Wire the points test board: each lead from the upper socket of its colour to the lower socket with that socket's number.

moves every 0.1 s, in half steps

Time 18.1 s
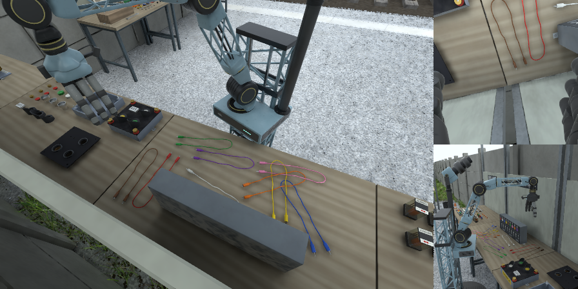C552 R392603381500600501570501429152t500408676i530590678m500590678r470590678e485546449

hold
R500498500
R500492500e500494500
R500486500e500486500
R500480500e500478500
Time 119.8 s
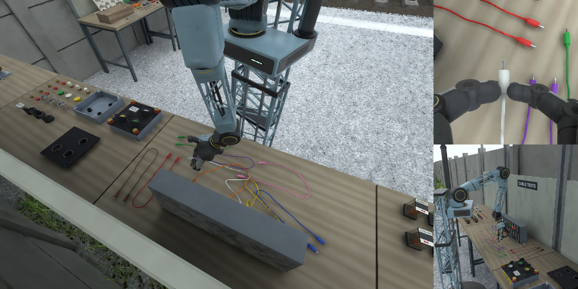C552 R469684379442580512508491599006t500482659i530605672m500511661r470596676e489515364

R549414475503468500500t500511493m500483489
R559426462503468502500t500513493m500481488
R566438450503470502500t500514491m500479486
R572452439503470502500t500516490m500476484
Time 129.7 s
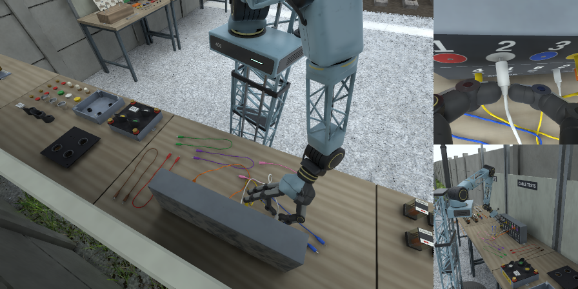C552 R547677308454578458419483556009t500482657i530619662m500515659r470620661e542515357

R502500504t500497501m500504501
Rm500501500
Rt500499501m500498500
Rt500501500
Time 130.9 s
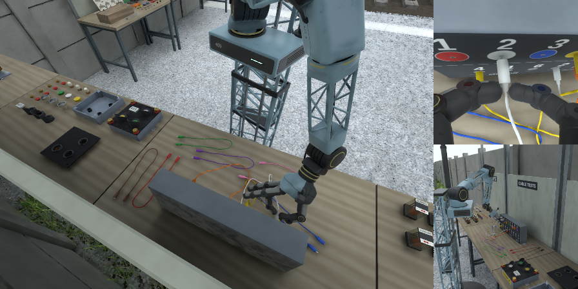C552 R548676308454578458419483556006t500484658i530625657m500513660r470624657e542514357

Rt500501500m500495500
R500498500t500502498i500499501m500495497r500500501
Rt500508495i500495505m500486492r500496504
Rt500515491i500493506m500478485r500493506
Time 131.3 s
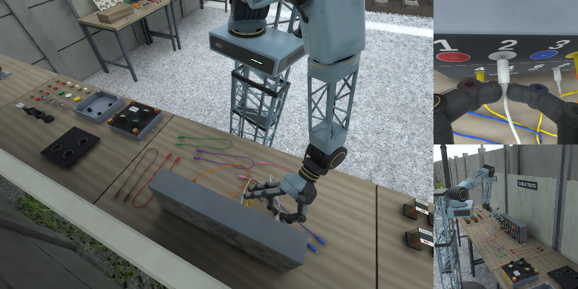C552 R549676308455578458419483556002t500484658i530623659m500510659r470623658e542514357

Rt500517489i500493506m500475483r500493506
Rt500518489i500490507m500475482r500492506
R498498499i500493505m500475482r500492506
R495500496t500518489i500495504r500492506
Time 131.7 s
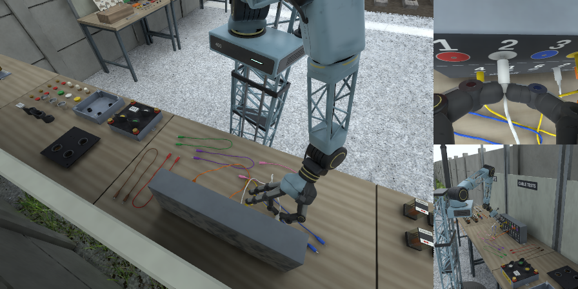C552 R549676308455579458419483556000t500486657i530608670m500509659r470614666e542514357

R492502494m500474482r500492505
R490504490i500501499r500492505
R488502486r500492505
R487502485i500499501r500492505
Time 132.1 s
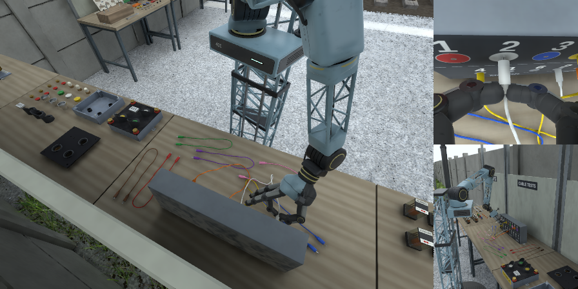C552 R548677307455579458419483556000t500487657i530608670m500509658r470605672e542515357

R485502483i500496502m500474483r500493504
R483502479
R481500475i500498501
Ri500497502r500498501
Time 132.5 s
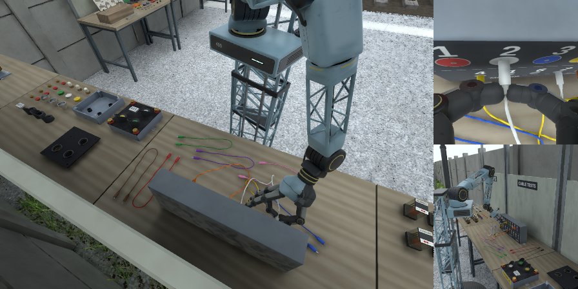C552 R548677306455578458418483555000t500487656i530604672m500509658r470599675e541515357

Ri500496502
hold
Rt500516491i500499500r500499500
Ri500499500m500475484
R487498487t500511494i500506496m500482489r500507496
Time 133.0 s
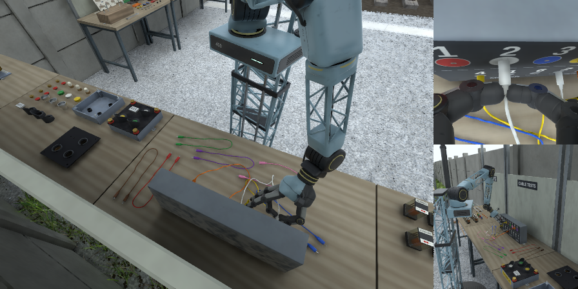C552 R548677306455578457418483555000t500487656i530600674m500509658r470597675e541515357

R490496493t500501499i500516490m500496498r500517490
R494496495t500495502i500519488m500506502r500523485
R495496496t500494502i500518487m500508503r500521485
R497498500t500494502i500511491m500509502
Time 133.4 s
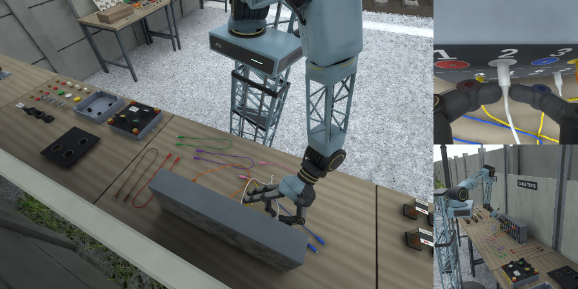C552 R547676306454578458419483556009t500483657i530620661m500515660r470620661e541515357

R499500504m500506501
R501500506t500496501i500505496m500502500
R502500504t500499500m500499500r500501499
Rt500501500
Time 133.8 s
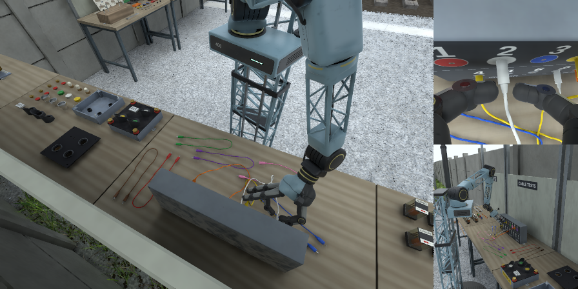C552 R547676307454578458419483556016t500479658i530624658m500518660r470624657e541514357

Ri500501499
hold
hold
R513482520498508499500
R528466542498518499500
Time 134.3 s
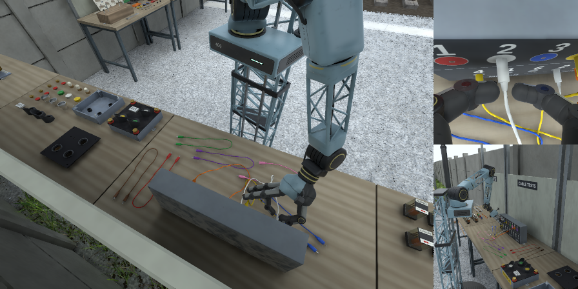C552 R548675308454578459420483558013t500481658i530625657m500517660r470624657e542513357

R542472567497526500500
R544494584496534502500t500498500m500502500
R539516598496536502500t500495500m500505500
R526526601496534502500
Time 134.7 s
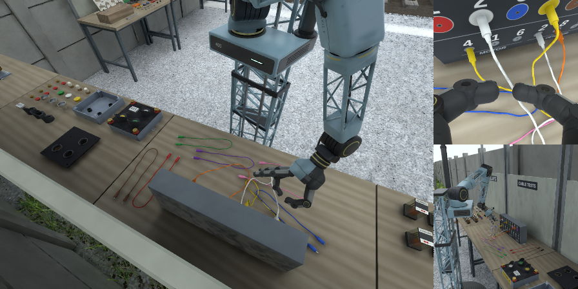C552 R557673325446577467435486575016t500479658i530625657m500519660r470624657e550513359

R515532605497534500500
R508536604499532502500
R502538602499532502500e535540494
R501540604498530503500e535542494
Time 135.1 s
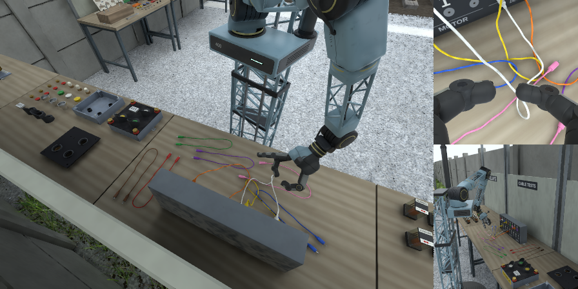C552 R559680348439576479455488588023t500476658i530625657m500522660r470624657e557520357

R502540602498530503500
R501542601499530502500
R503542598499530502500
R507544596499530502500
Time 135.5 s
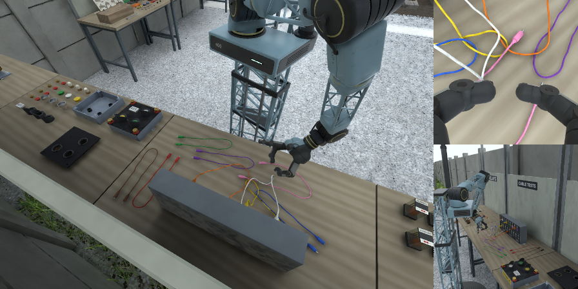C552 R559689369434575491475490596023t500476658i530625657m500522660r470624657e563531356

R512546587499528502500
R512546573499524502500
R511546551499518502500
R510542530502512501500
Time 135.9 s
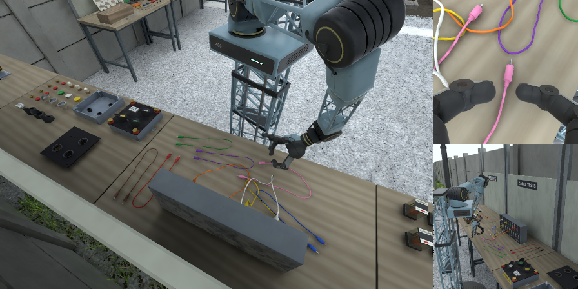C552 R561699385433574501492491599023t500476658i530625657m500522660r470624657e568543355

R505526514
hold
hold
R500500500
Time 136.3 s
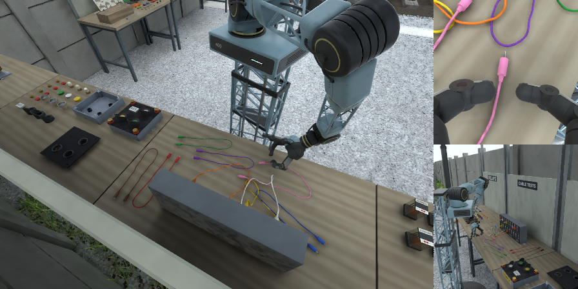C552 R562702387432574504495490599023t500476658i530625657m500522660r470624657e568547354

R498502499
R487506497
R474512498
R470516497498498499500
